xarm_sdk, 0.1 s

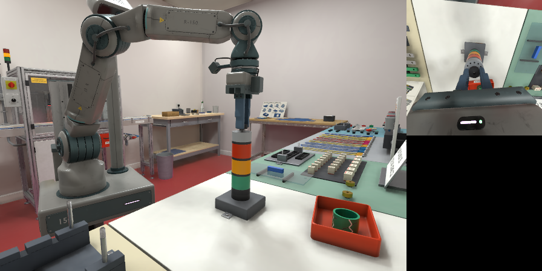R 509 321 229, -1 -1 -100, -40 92 0, 24. Camera 903 -82 286, -80 57 -16, 58 81 -1
arm.set_servo_cartesian([509.2, 321.2, 228.9, -179.9, -0.4, -156.6])
arm.set_gripper_position(185)

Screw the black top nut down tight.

arm.set_servo_cartesian([508.6, 321.9, 228.8, -179.7, -0.2, -184.9])
arm.set_gripper_position(0)
